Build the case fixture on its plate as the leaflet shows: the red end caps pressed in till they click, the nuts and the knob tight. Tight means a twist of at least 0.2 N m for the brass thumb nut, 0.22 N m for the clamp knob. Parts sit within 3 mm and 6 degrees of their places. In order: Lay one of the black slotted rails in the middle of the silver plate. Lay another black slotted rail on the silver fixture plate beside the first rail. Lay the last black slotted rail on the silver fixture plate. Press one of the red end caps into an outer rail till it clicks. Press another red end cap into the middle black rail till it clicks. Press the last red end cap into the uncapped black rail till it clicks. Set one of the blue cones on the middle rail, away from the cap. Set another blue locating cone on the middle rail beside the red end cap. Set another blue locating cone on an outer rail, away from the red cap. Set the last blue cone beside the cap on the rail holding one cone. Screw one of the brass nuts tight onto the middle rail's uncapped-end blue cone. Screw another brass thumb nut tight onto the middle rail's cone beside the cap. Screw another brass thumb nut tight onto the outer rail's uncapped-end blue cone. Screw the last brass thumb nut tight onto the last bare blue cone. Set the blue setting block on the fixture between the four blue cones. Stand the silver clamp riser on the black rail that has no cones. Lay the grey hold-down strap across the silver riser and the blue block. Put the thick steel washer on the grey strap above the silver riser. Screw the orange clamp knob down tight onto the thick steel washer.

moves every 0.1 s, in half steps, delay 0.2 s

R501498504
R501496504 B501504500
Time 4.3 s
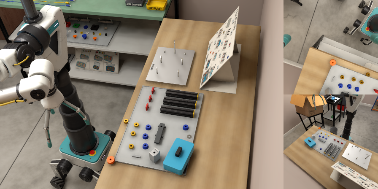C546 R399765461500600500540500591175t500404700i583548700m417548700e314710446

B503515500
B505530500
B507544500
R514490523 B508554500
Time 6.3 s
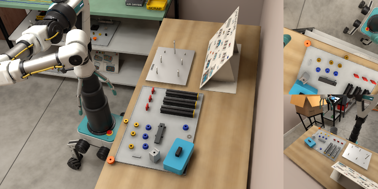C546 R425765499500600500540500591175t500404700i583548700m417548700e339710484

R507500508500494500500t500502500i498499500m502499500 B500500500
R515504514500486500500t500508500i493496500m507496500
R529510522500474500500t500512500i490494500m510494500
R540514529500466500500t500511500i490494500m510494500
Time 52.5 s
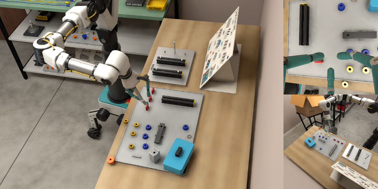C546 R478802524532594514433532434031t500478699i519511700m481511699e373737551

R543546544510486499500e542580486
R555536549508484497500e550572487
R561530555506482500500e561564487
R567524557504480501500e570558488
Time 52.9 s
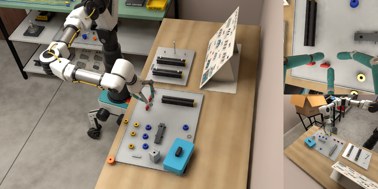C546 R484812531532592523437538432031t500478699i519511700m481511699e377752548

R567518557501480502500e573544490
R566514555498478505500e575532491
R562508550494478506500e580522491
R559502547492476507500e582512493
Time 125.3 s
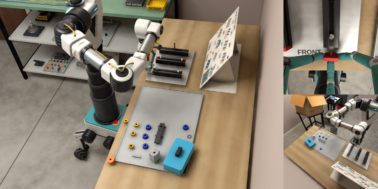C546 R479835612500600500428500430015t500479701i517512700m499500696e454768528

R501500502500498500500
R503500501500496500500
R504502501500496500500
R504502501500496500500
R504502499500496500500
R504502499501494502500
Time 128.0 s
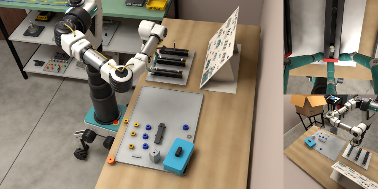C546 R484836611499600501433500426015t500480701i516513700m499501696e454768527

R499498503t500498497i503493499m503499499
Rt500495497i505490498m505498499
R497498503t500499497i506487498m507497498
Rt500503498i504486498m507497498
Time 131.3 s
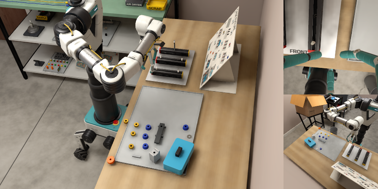C546 R482821596500600501435501424043t500472700i524514700m476514700e447760519

R493498376498488501500
R493498376498490501500
R493498376497490499500
R492498374497490499500
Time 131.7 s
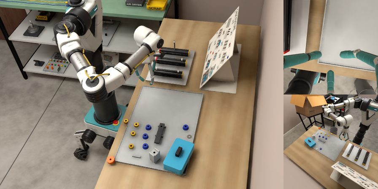C546 R481821574499600501441500419043t500472700i524514700m476514700e428758506

R492498374497488499500
R492498374500488500500e409488477
R492498374500490500500e415486481
R492498374497490499500e425484486
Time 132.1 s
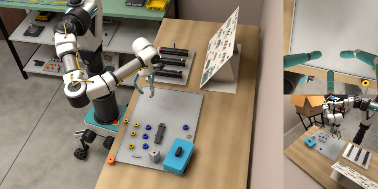C546 R480821551500600500447500415043t500472700i524514700m476514700e411757500

R492498374497490499500
R493502377497488499500
R494522392497490499500
R495546413497492499500
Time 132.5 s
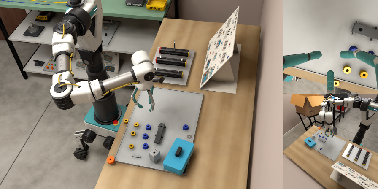C546 R479821528500600501452500412043t500472700i524514700m476514700e397755497

R496556446
R498548475
R498528494
R499512503
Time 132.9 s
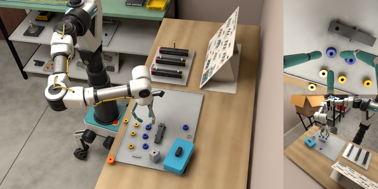C546 R478829513500600500456500410043t500472700i524514700m476514700e391756496

R499502504500500500500
hold
hold
R499500503500494500500
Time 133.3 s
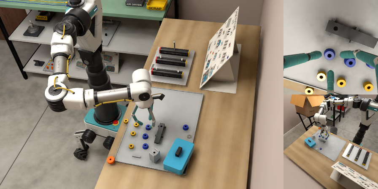C546 R478831513500600500456500410043t500472700i524514700m476514700e391757496

R498506505500488500500
R498516505500480500500
R498524507500476500500
R500528506500478500500
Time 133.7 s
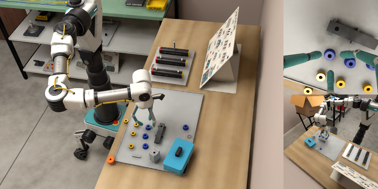C546 R478832513500600500460500408043t500472700i524514700m476514700e391757496

R499530504500484500500
R499526504
R499520503
R501510502
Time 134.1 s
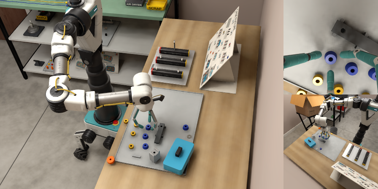C546 R478838513500600500472500404043t500472700i524514700m476514700e391759496

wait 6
R499496504
hold
hold
R499496503t500506500i495497500m506497500
Rt500512500i490494500m511494500
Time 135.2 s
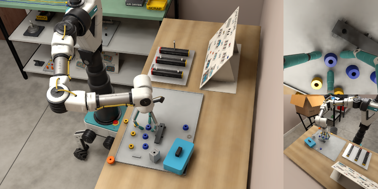C546 R478840513500600500472500404043t500472700i524514700m476514700e391760497

Rt500513500i490494500m511494500
Rt500504499i496497499m505498499
Rt500508497i489493496m511494496
Rt500514494i482489492m518490492
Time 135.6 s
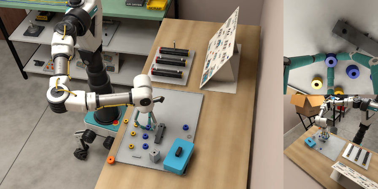C546 R478840513500600500472500404024t500482700i517510700m484509700e391760497

Rt500517494i479488491m520488491
Rm519489492
Rt500515495i479487491
hold
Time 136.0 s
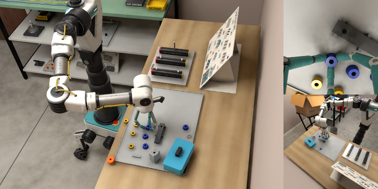C546 R478840513500600500472500404021t500484698i516510699m486508699e391760497

hold
R499480503
R499458504
R505426513
R509406526
R522408556
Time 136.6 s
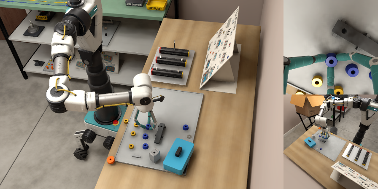C546 R478837513500600500472500404021t500484698i515510699m486508699e391759496

R533426584e554480504
R544456608
R550478618
R549492623i480486492m519491493
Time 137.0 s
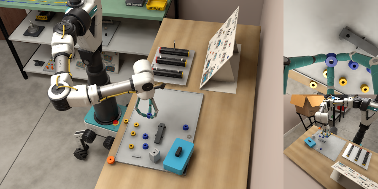C546 R481823521500600500472500404021t500484698i515510699m486508699e396755497

R551496622
R551498622
R550498625
R549498623
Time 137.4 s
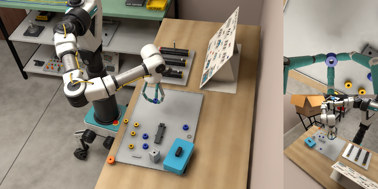C546 R490820542500600500472500404021t500484698i516509699m487508699e413756500

R549498623i478486491m518490493e597502549
R551498622
R552498624
R549498623
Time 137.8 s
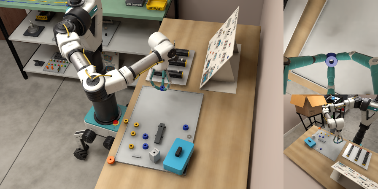C546 R499820563499600500472500404021t500484698i516509699m487508699e431757508

R549498623501498497500
R549498623
R551498622
R549498623
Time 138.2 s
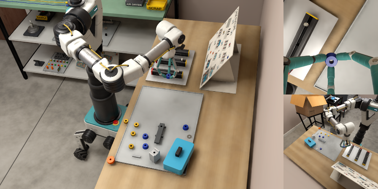C546 R508820584499600500473500404021t500484698i516509699m487508699e449757520

R549498623
R547498617
R545498609
R534498586
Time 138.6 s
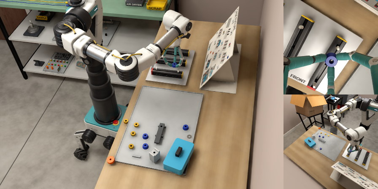C546 R518820606500600500473500404021t500484698i516509699m487508699e463757536

R524498562
R512498534t501514496i478487491m517489493
hold
hold
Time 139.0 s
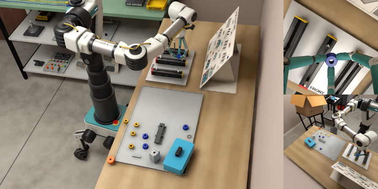C546 R524820622500600500473500404021t500484698i516509699m487508699e472756550

hold
hold
hold
hold
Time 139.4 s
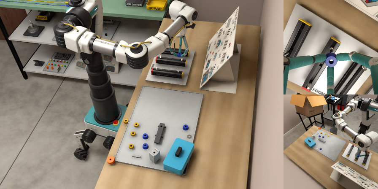C546 R525820623500600501473501404021t500483699i516509699m486507699e473756552

Rt501514495i479486490m518491493
R499500503498500501500
hold
hold
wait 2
